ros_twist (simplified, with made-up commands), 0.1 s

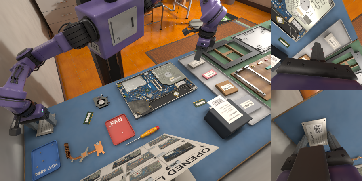R 192 -589 816, 0 0 -100, 54 84 0, 70. L 517 130 922, 0 0 -100, -34 94 0, 0. Base. Camera 697 -489 1390, -45 43 -78, 73 68 -4

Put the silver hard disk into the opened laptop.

right_twist: {linear: {x: 0.065, y: 0.071, z: 0.081}, angular: {x: 0.00, y: 0.00, z: -0.26}}
right_gripper: {position: 0.066}
left_twist: {linear: {x: 0.000, y: 0.000, z: 0.000}, angular: {x: 0.00, y: 0.00, z: 0.00}}
left_gripper: {position: 0.000}
cmd_vel: {linear: {x: 0.000, y: 0.000}, angular: {z: 0.00}}
